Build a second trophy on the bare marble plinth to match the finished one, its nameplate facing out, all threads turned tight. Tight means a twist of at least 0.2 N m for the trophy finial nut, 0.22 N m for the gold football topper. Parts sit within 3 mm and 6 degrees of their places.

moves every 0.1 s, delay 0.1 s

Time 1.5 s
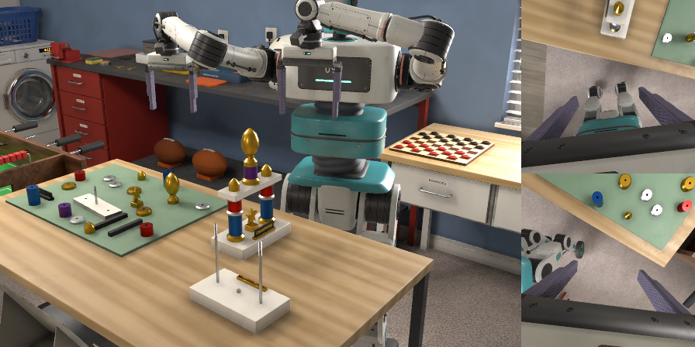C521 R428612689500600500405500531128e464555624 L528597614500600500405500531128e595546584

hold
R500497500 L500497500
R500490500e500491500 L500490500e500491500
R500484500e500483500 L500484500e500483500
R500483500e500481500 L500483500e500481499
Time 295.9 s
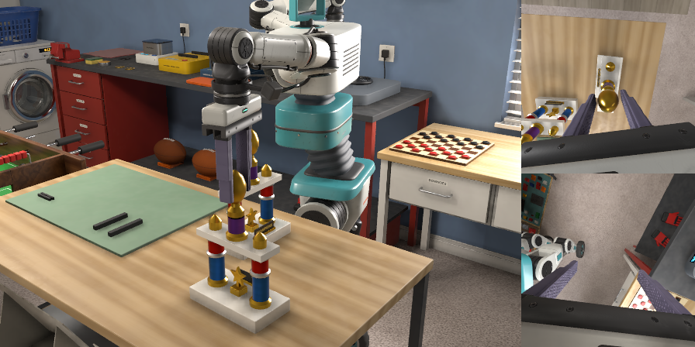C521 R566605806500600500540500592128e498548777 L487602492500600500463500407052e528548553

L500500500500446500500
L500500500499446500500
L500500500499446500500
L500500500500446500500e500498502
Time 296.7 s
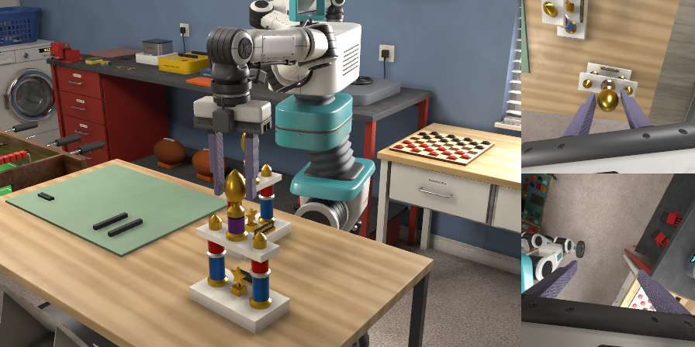C521 R566605806500600500540500592128e498548777 L487602492501600500596499471052e527543554

L501500500499446500500
L500500500500446500500e499498501
L500500500500446500500
L500500500500446500500
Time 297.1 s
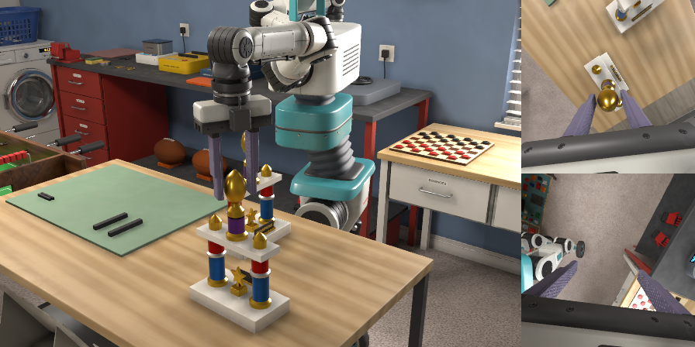C521 R566605806500600500540500592128e498548777 L487601492500600500587500550052e526541555

L500500500500446500500
L500499500500446500500
L500500500500446500500
L500500500500446500500
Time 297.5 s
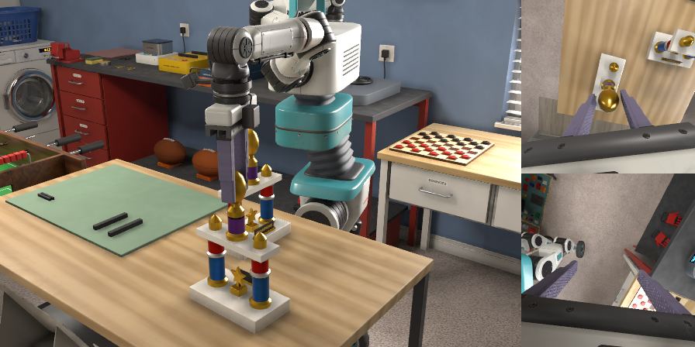C521 R566605806500600500540500592128e498548777 L487601492500600500522500597052e525538556

L500500500500446500500
L500499500500450500500e498495503
L500500500500469500500
L500500500500489500500
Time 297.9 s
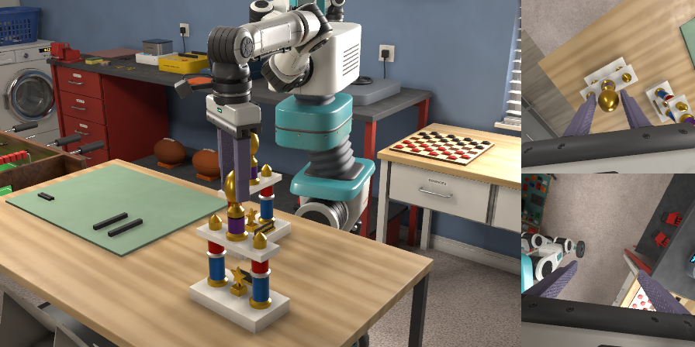C521 R566605806500600500540500592128e498548777 L487601492500600500446500584052e523535557

hold
L500500500500500500460
L500500500500500500460
L500500500500500500460
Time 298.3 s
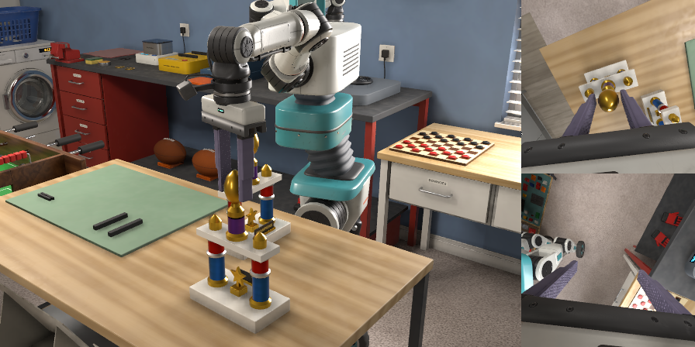C521 R566605806500600500540500592128e498548777 L487601492500600500437500578052e523535557

L501500500500501500460
L501500500500504500500
L500500500500523500500
L501500500500544500500
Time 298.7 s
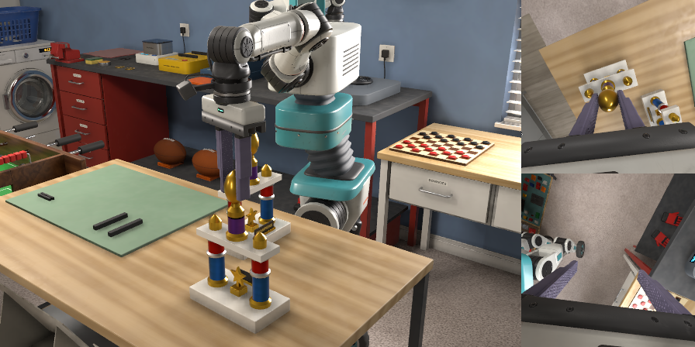C521 R566605806500600500540500592128e498548777 L486601492500600500439500579040e523535558

L501500500500553500500
L501500500500554500500
L501500500500555500500
L501500499500555500500e505510496
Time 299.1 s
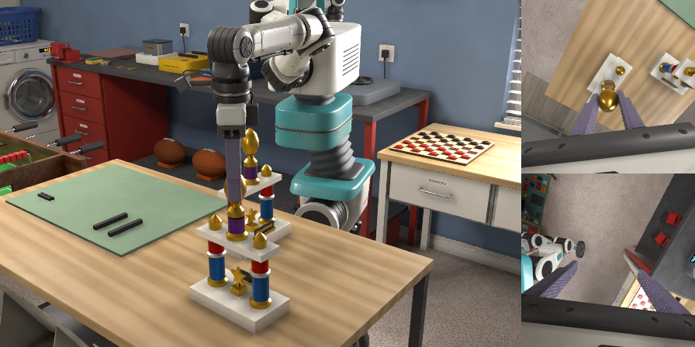C521 R566605806500600500540500592128e498548777 L486601492500600500508500600040e525537557

L501500499500555500500
L501500499500555500500
L501500499500555500500
L501500499500554500500
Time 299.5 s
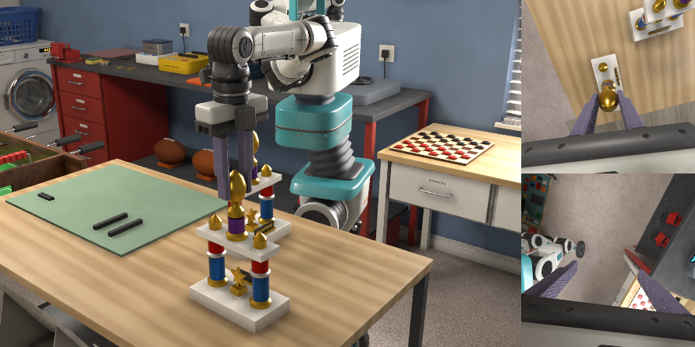C521 R566605806500600500540500592128e498548777 L486601492500600500580500561040e526541555

L500500499500554500500
L500500499500555500500
L500500499500555500500
L500500499500555500500e501508497
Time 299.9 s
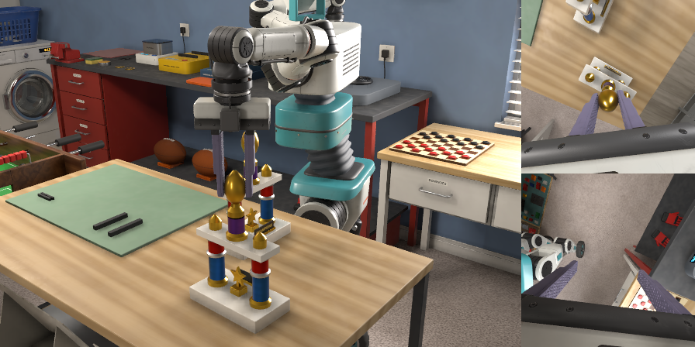C521 R566605806500600500540500592128e498548777 L487601492500600500598500482040e527543555

L500500499500555500500
L500500499500555500500
L500500499500555500500
L500500499500555500500
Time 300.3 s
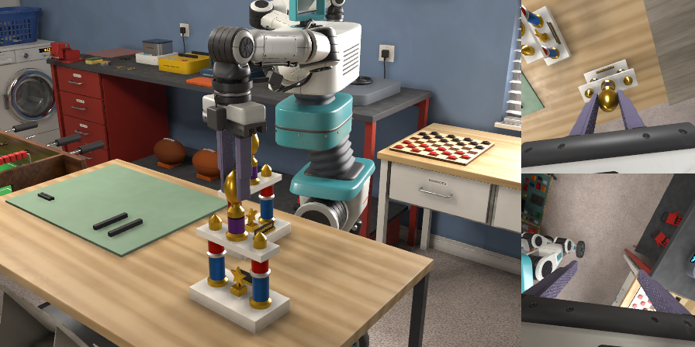C521 R566605806500600500540500592128e498548777 L487601492500600500553500415040e528545554

L500500499500555500500
L500500499500554500500
L500500499500554500500
L500500500500555500500e500507498
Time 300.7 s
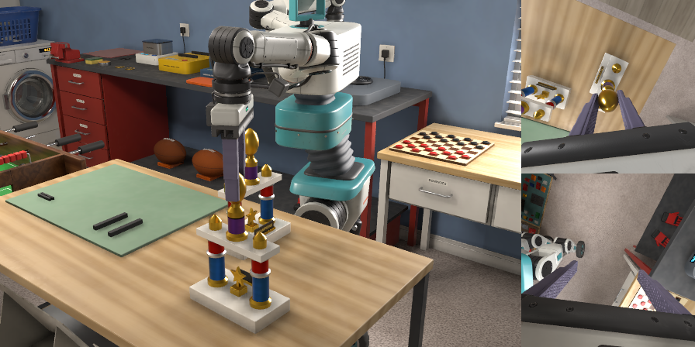C521 R566605806500600500540500592128e498548777 L487601492500600500473500404040e528547553

L500500500500555500500
L500500500500555500500
L500500500500555500500
L500500500500555500500
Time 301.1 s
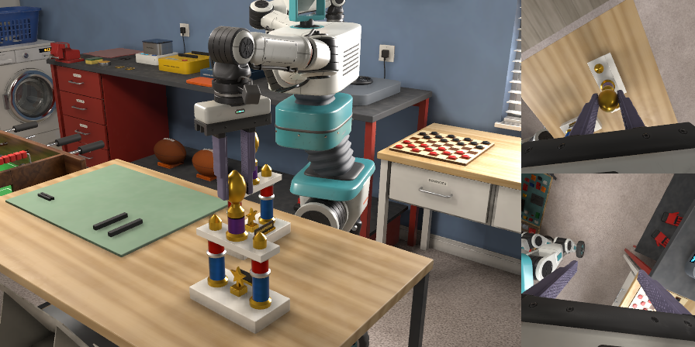C521 R566605806500600500540500592128e498548777 L487601492500600500411500455040e528549553

L500500500500555500500
L500500500500551500500
L500500500500532500500
hold
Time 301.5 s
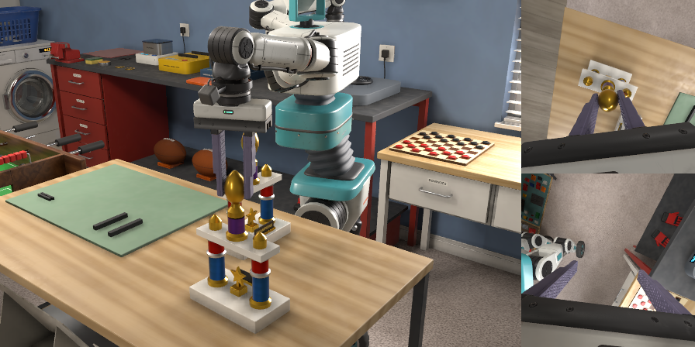C521 R566605806500600500540500592128e498548777 L487601492500600500406500534040e528550553

hold
L500500500500500500500
L500500500500500500512
hold
hold
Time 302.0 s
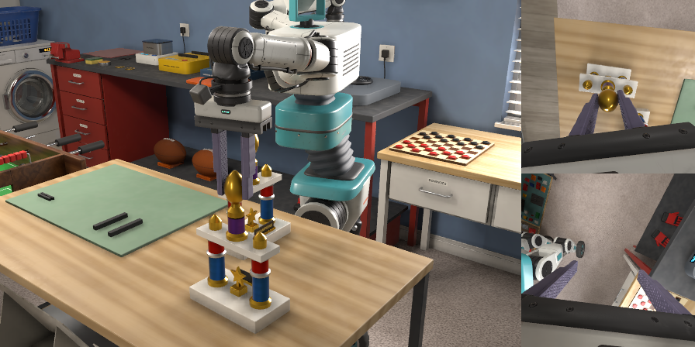C521 R566605806500600500540500592128e498548777 L487601492500600500410500543040e528550552

hold
L500500500500496500500
L500500500500477500500
L500500500500457500500e501501500
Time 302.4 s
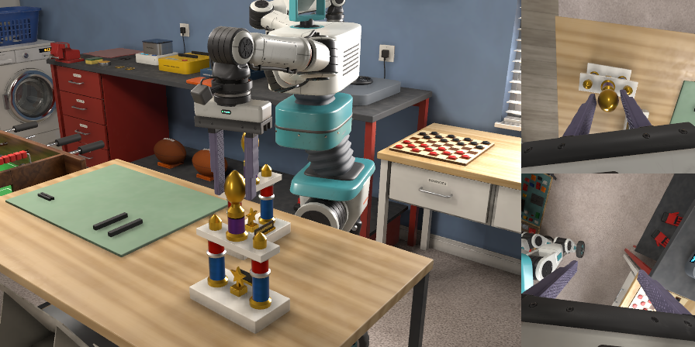C521 R566605806500600500540500592128e498548777 L487601492500600500407500536052e528550553

L500500500500447500500
L500500500500445500500
L500500500500445500500
L500500500500445500500
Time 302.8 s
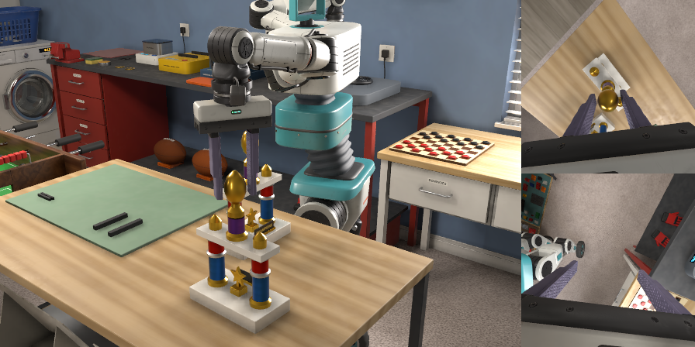C521 R566605806500600500540500592128e498548777 L487601492500600500409500459052e528549553

L501500500500445500500
L500500500500445500500e500499501
L500500500500445500500
L500500500500446500500
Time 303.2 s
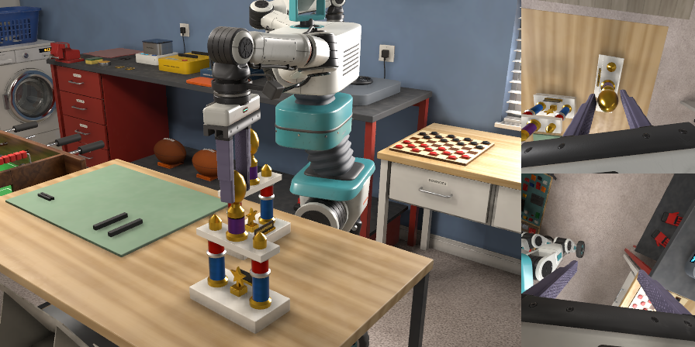C521 R566605806500600500540500592128e498548777 L487602492500600500469500405052e528547553

L500500500499446500500
L500500500499445500500
L500500500500445500500
L500500500500445500500e500499501
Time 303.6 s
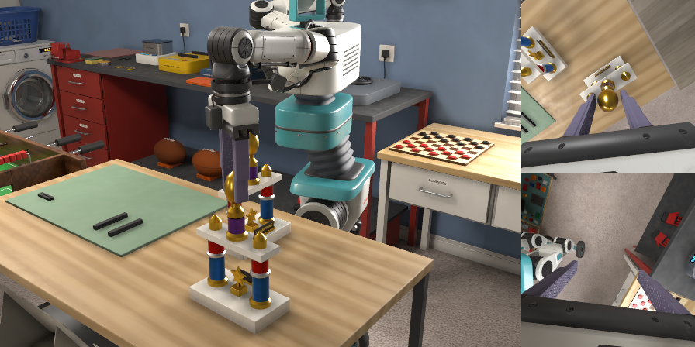C521 R566605806500600500540500592128e498548777 L487602492500600500549499413052e528545554

L500500500500445500500
L500500500500445500500
L500500500500445500500
L500500500499446500500
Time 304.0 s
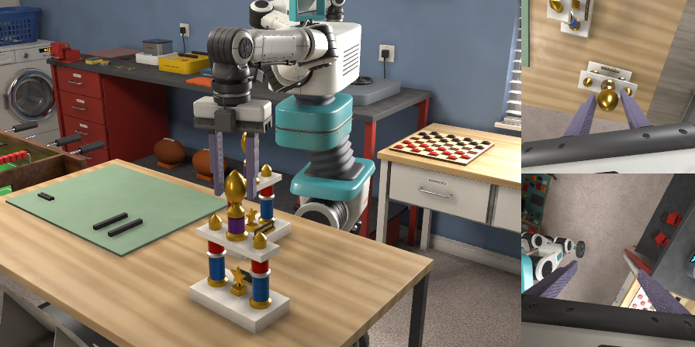C521 R566605806500600500540500592128e498548777 L487602492501600500598500478052e527544554

L500500500499446500500
L500500500500445500500
L500499500500445500500e498496501
L500500500500445500500
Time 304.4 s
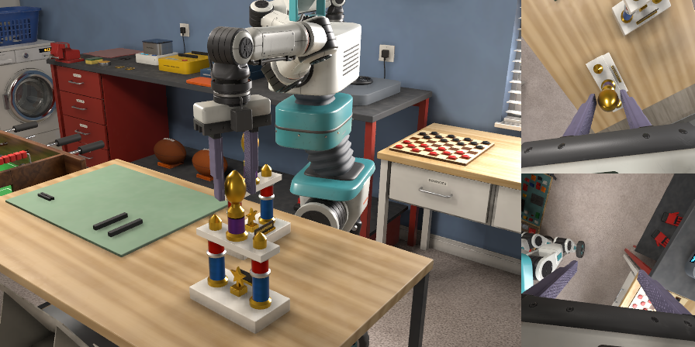C521 R566605806500600500540500592128e498548777 L487601492500600500582500557052e526541555

L500500500500445500500
L500500500500445500500
L500500500500445500500
L500500500500446500500
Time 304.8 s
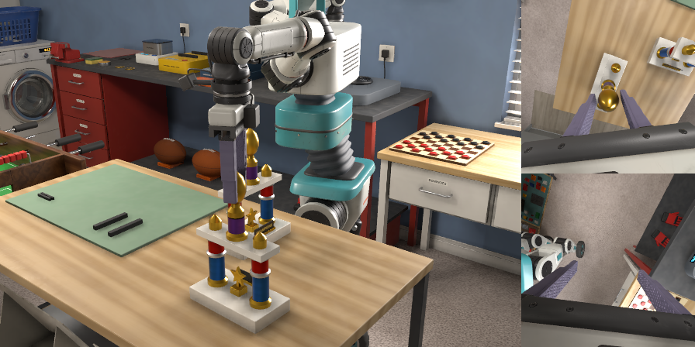C521 R566605806500600500540500592128e498548777 L487602492500600500512500599052e525538556

L500500500500446500500e498495503
L500500500500449500500
L500500500500468500500
L500500500500489500500
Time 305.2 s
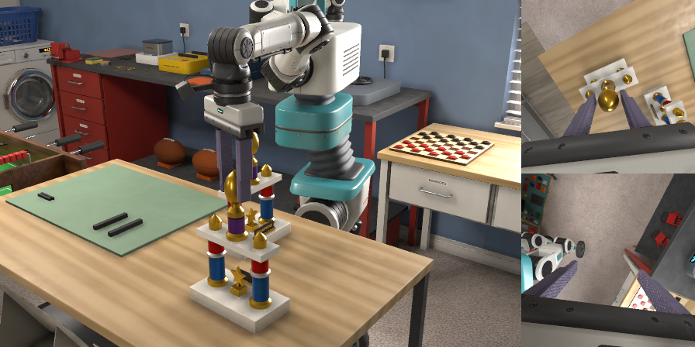C521 R566605806500600500540500592128e498548777 L487602492500600500440500580052e523536557

hold
L500500500500500500460
L500500500500500500460
L500500500500500500460
L500500500500500500460
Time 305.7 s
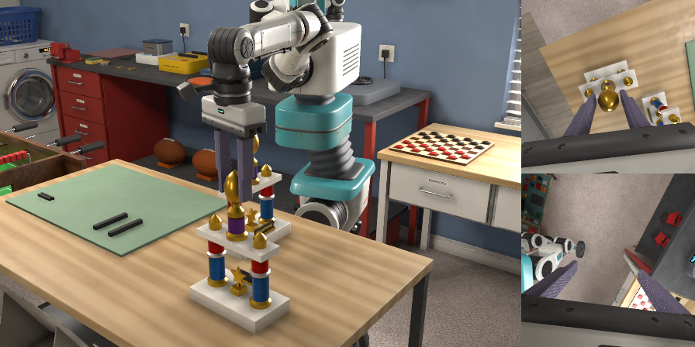C521 R566605806500600500540500592128e498548777 L487602492500600500437500578041e523535557

L501500500500504500500
L500500500500524500500
L500500500500544500500
L501500500500553500500
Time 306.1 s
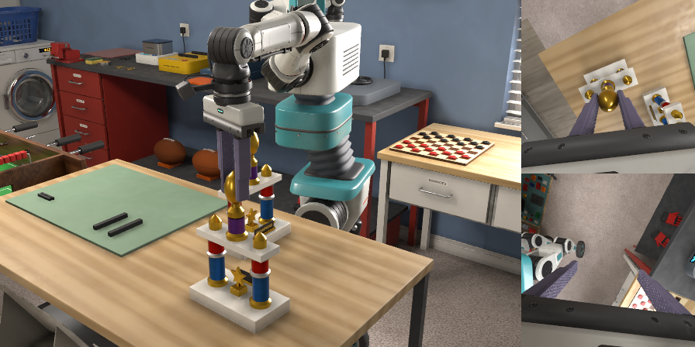C521 R566605806500600500540500592128e498548777 L486602492500600500450500586039e523536557

L501500500500554500500
L501500500500555500500e505510496
L501500499500555500500
L501500499500555500500
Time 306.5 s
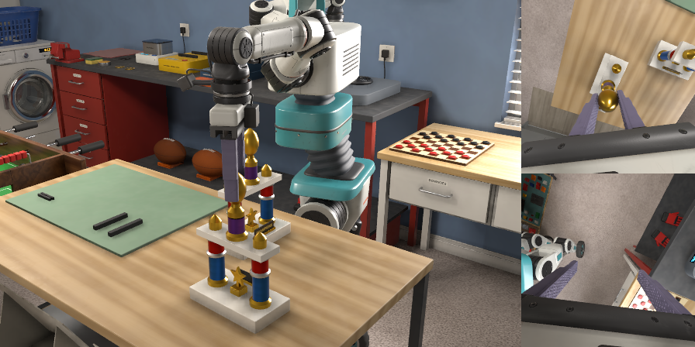C521 R566605806500600500540500592128e498548777 L486602492500600500528500596039e525539556

L501500499500555500500
L500500499500555500500
L500500499500554500500
L500500499500554500500
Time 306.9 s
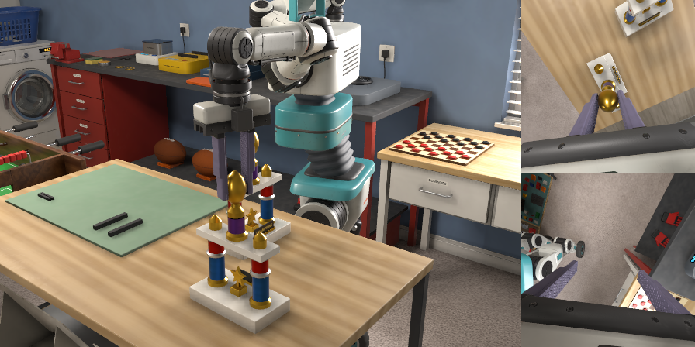C521 R566605806500600500540500592128e498548777 L487602492500600500590500543039e527541555

L500500499500555500500
L500500499500555500500e501508497
L500500499500555500500
L500500499500555500500
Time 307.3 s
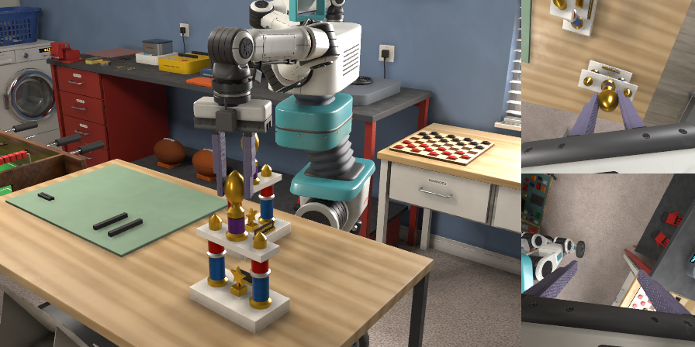C521 R566605806500600500540500592128e498549777 L487602492500600500593500463039e528544554

L500500499500555500500
L500500499500554500500
L500500499500554500500
L500500499500555500500
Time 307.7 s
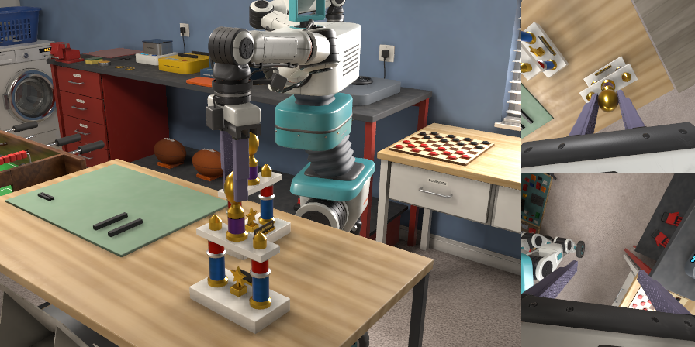C521 R566605806500600500540500592128e498549777 L487602492500600500535500406039e528546554

L500500499500555500500
L500500499500555500500e500506498
L500500500500555500500
L500500500500555500500
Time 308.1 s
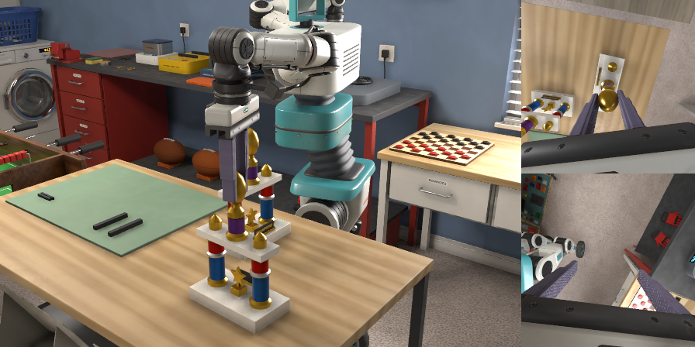C521 R566605806500600500540500592128e498548777 L487602492500600500454500411039e528548553

L500500500500555500500
L500500500500555500500
L500500500500555500500
L500500500500555500500
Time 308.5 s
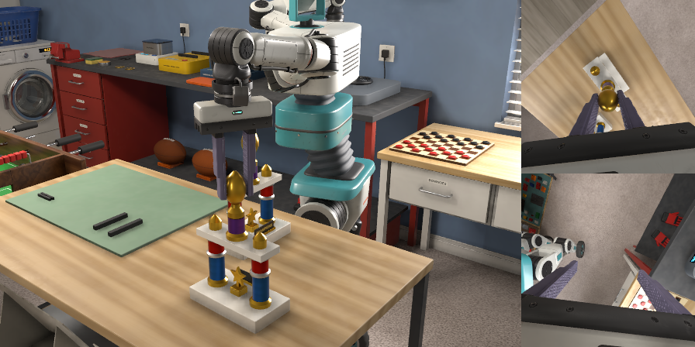C521 R566605806500600500540500592128e498548777 L487602492500600500403500474039e528549553

L500500500500551500500e500505499
L500500500500531500500
L500500500500511500500
hold
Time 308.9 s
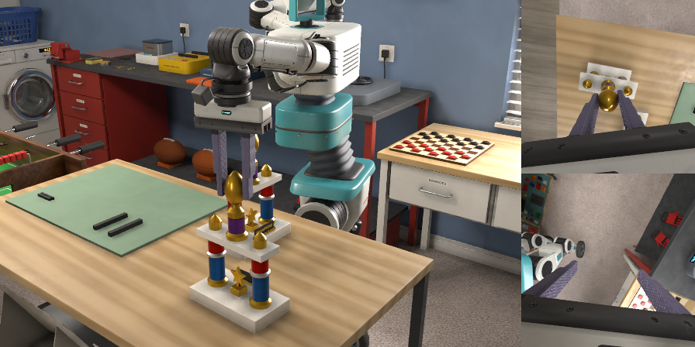C521 R566605806500600500540500592128e498548777 L487602492500600500409500541039e528551552

hold
L500500500500500500513
hold
hold
hold
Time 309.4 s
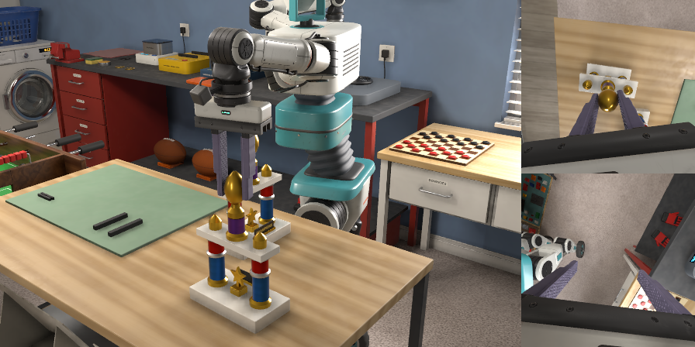C521 R566605806500600500540500592128e498548777 L487602492500600500410500543041e528551552

L500500500500496500500
L500500500500477500500
L500500500500456500500
L500500500500447500500
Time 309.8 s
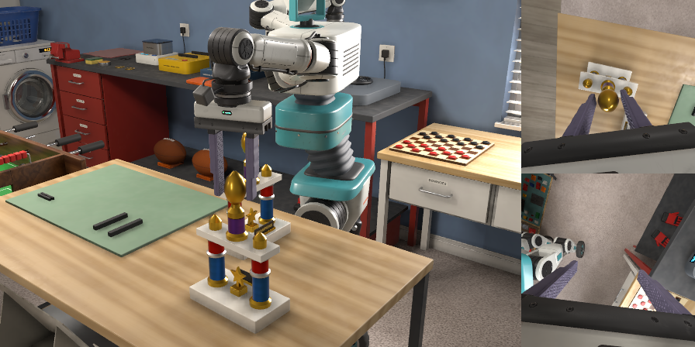C521 R566605806500600500540500592128e498548777 L487602492500600500404500529052e528550552

L500499500500446500500
L500500500500445500500e500500500
L501500500500445500500
L500500500500445500500
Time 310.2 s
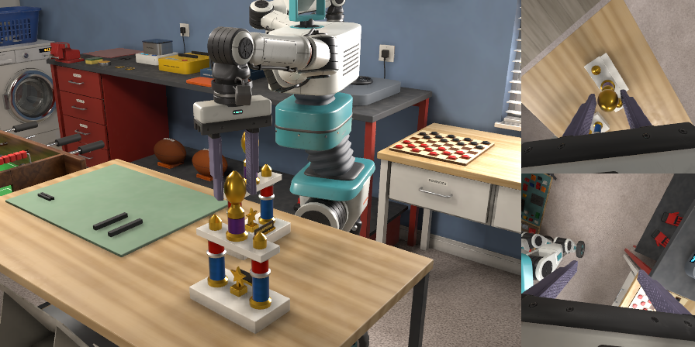C521 R566605806500600500540500592128e498548777 L487602492500600500414500450052e528549553

L500500500500445500500
L500500500500445500500
L500500500500446500500
L500500500499446500500e501498500
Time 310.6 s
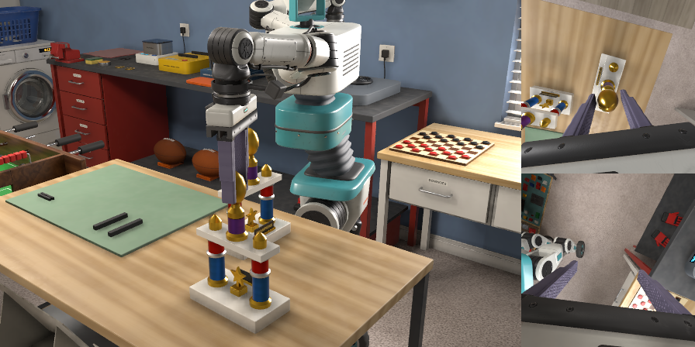C521 R566605806500600500540500592128e498548777 L487602492500600500479500402052e528547553

L500500500499445500500
L500500500500445500500
L500500500500445500500
L500500500500445500500
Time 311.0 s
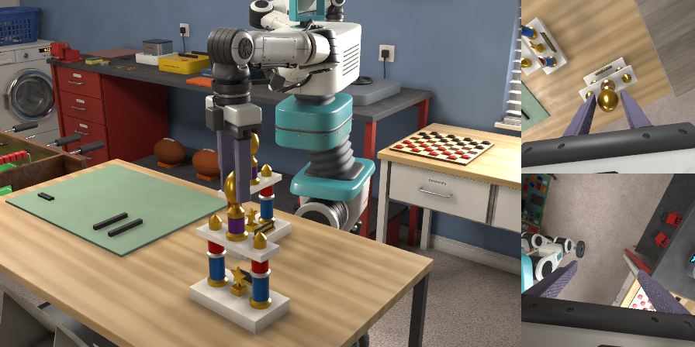C521 R566605806500600500540500592128e498548777 L487602492500600500558500419052e528546554

L500500500500445500500
L500500500500446500500e500497502
L500500500499446500500
L500500500499445500500
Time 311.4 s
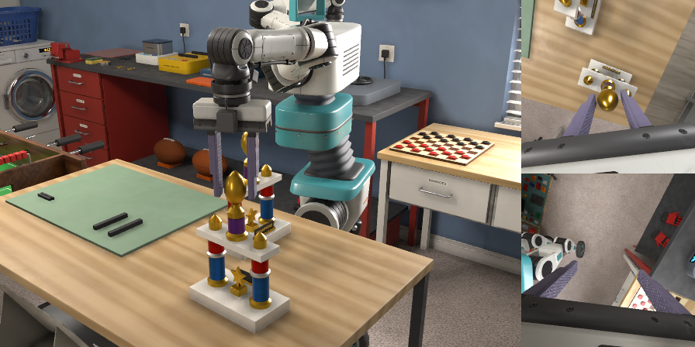C521 R566605806500600500540500592128e498548777 L487602492500600500599500488052e527543554

L500499500500445500500
L500499500500445501500
L500500500500445500500e498496501
L500500500500446500500
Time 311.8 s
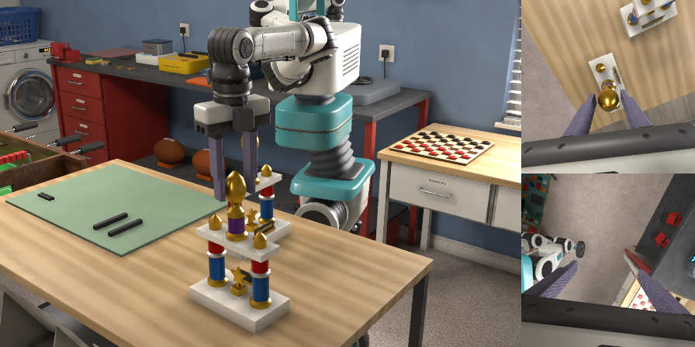C521 R566605806500600500540500592128e498548777 L487602492500600500575500566052e526540555

L500500500500446500500
L500500500500445500500
L500500500500445500500
L500500500500445500500
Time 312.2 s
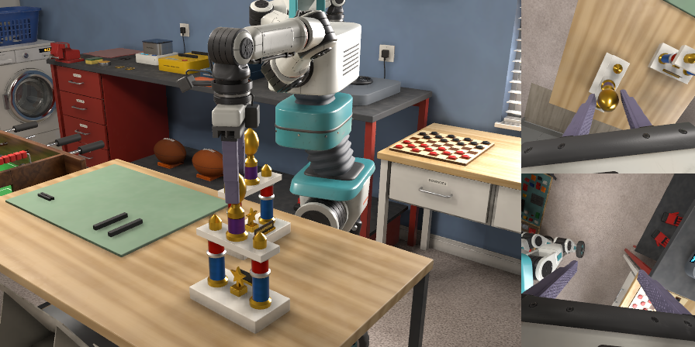C521 R566605806500600500540500592128e498548777 L487602492500600500502500600052e525538556

L500500500500449500500e497496502
L500500500500469500500
L500500500500489500500
hold
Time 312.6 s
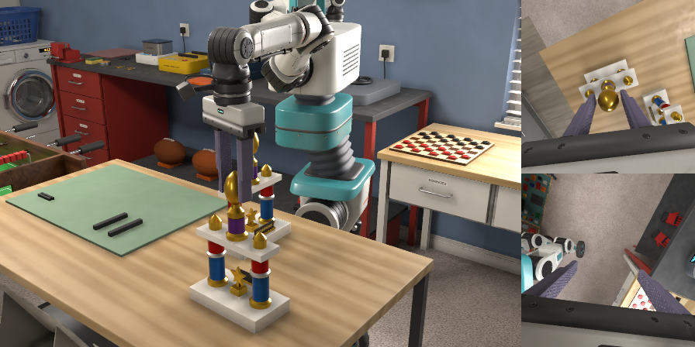C521 R566605806500600500540500592128e498549777 L487602492500600500439500579052e524536557

L500500500500500500460
L500500500500501500460
L500500500500501500460
L500500500500500500460
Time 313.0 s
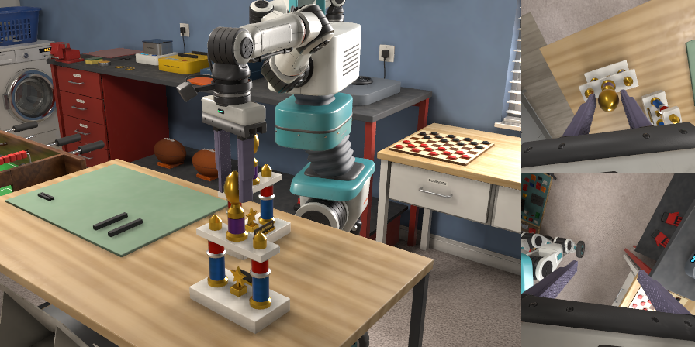C521 R566605806500600500540500592128e498548777 L487602492500600500437500578046e524536557

L500500500500500500490
L500500500500500500490
L500500500500504500490
L500500500500523500500
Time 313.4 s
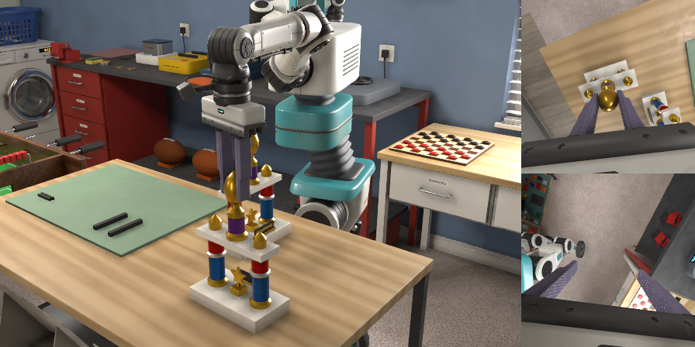C521 R566605806500600500540500592128e498548777 L487602492500600500438500578039e524536557

L500500500500544500500
L500500499500553500500
L500500499500554500500
L500500499500555500500
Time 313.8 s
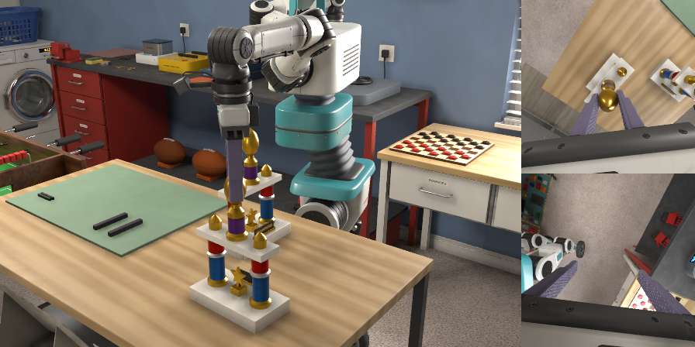C521 R566605806500600500540500592128e498548777 L487602492500600500498500600039e525537557

L500500499500555500500e504510496
L500500499500555500500
L500500499501555500500
L500500499500555500500
